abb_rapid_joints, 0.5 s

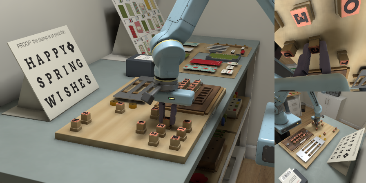R joints -25 35 9 118 -19 32 124, 436 234 868, 0 0 -100, 100 0 0, 19. Torso joints 507. Camera 135 1246 1287, 34 -89 -31, -93 -36 2
MoveAbsJ [-25.3,34.9,8.6,118.5,-19.4,31.6,124.3], vmax, fine, tool0;
g_MoveTo 19.3;
Set_torso [507.3];

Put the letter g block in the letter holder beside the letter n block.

MoveAbsJ [-23.5,31.8,10.6,118.0,-20.5,35.9,123.0], vmax, fine, tool0;
g_MoveTo 15.4;
Set_torso [506.3];
